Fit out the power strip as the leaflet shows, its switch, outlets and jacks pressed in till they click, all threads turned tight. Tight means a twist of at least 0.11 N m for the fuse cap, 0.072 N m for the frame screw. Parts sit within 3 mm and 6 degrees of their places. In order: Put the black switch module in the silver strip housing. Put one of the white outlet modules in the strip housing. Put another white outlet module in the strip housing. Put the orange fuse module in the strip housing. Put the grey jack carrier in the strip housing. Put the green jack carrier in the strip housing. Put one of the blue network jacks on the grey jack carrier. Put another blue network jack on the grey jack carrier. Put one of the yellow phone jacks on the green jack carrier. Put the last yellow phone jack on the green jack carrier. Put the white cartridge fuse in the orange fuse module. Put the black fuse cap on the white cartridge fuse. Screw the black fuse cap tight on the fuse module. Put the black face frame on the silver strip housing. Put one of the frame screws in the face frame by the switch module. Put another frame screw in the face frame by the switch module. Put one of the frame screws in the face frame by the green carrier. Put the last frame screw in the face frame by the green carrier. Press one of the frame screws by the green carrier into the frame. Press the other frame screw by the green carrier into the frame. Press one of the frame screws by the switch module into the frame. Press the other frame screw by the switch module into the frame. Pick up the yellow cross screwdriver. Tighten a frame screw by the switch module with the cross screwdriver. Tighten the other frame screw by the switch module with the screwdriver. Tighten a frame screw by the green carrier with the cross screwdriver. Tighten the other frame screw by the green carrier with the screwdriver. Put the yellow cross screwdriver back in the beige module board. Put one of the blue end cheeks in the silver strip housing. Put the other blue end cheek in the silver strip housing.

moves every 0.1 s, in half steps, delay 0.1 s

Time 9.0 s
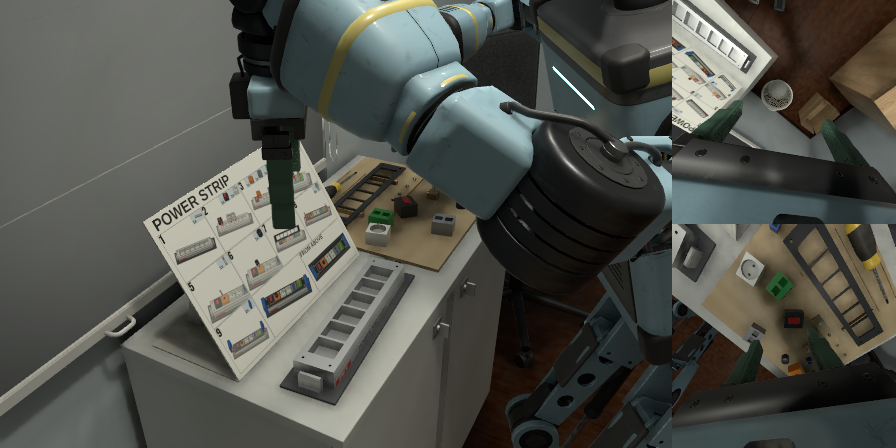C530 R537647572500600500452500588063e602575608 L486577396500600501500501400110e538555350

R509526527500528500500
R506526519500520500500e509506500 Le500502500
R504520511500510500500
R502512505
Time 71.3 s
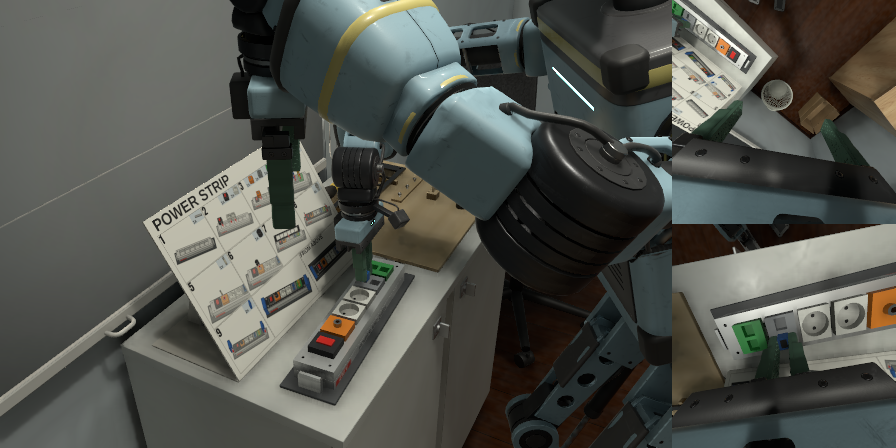C530 R509671496506600497455500411013e532591565 L486577396500600501500501400110e538555351

R500518500
R500520500
hold
hold
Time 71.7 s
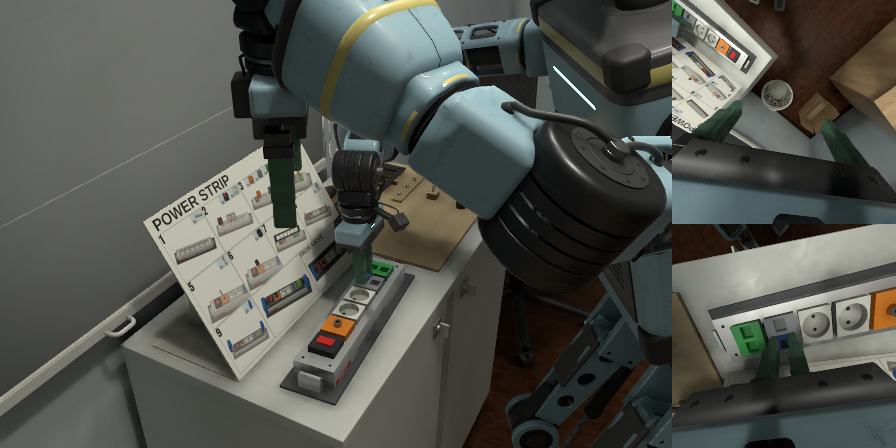C530 R509673496506600497455500411013e532592564 L486577396500600501500501400110e538555351

hold
hold
R500510500
R500504500501500498510
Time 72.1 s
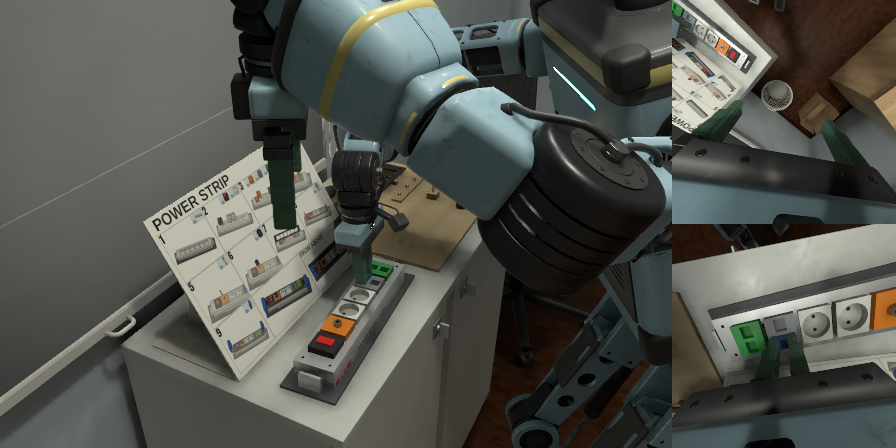C530 R509673496506600497455500411013e532592564 L486577396500600501500501400110e538555351

R500502500
hold
hold
R502498501
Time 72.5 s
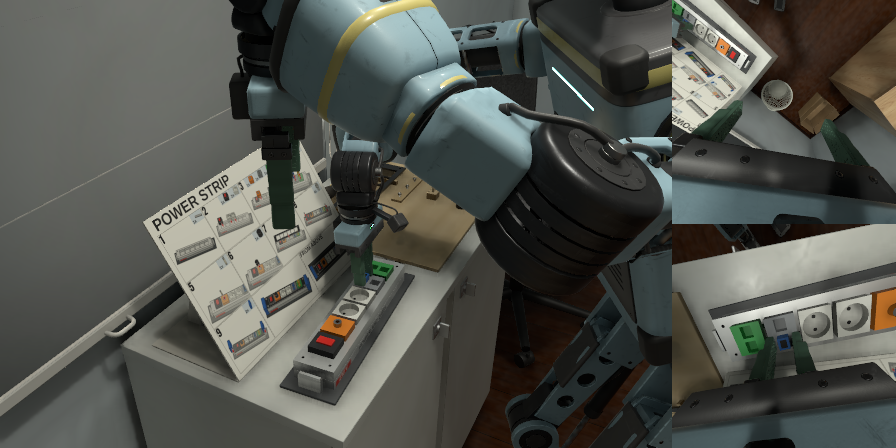C530 R509673496507600497455501411023e532592564 L486577396500600501500501400110e538555351

R504478506
R507458517e508470524
R524462547499506502500e527468551
R541482576501510503500
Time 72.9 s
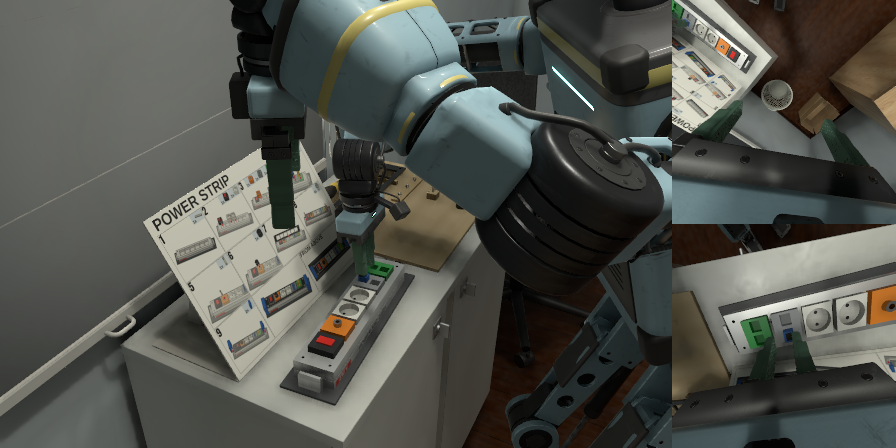C530 R511667499506600497455500411023e533589567 L485577396500600501500501400110e538555351

R551496592502512501500
R552500594502514501500
R550502593502514501500
R550502593502512501503
